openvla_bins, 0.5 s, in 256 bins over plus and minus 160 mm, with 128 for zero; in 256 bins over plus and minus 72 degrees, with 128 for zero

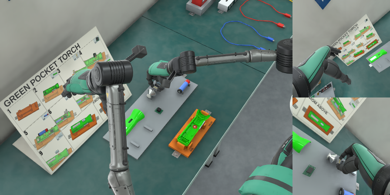R 36 -41 1467, -4 59 81, -82 -48 31, 7, tips 15 31 124, 16 61 126, 7 44 66, -9 41 59, -21 41 53. L -136 8 990, 0 62 78, 75 52 -41, 96, tips 15 12 123, 21 -106 124, 4 -106 125, -12 -107 122, -28 -104 102. Camera 1157, 1 -62 -79

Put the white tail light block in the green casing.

137 131 90 128 128 128 0 128 128 128 128 128 128 128 128 128 128 128 128 128 128 128 128 128 128 128 128 128 255 128 128 128 128 128 128 128 128 128 128 128 128 128 128 128
